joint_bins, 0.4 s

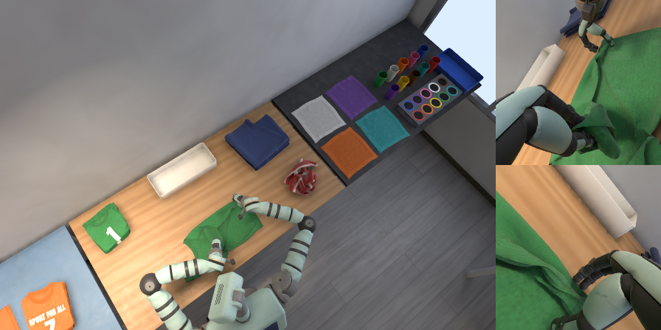R joints 83 79 -54 106 92 -78 65, 627 -269 810, -6 -1 -100, 99 14 -6, 50, tips 13 8 105, 18 71 106, 4 71 105. L joints 124 42 -74 122 101 -101 119, 462 -53 892, 1 0 -100, -92 38 -1, 0, tips 13 -31 105, 18 -41 105, 3 -39 106. Torso joints 81. Base. Camera 167 56 2662, 31 -24 -92, -50 -86 5

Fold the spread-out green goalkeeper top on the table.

125 137 129 141 132 127 133 159 128 128 128 128 128 128 128 128 128 128 128 128 128 128 128 128 0 128 128 128 128 128 128 128 128 128 128 128 128 128
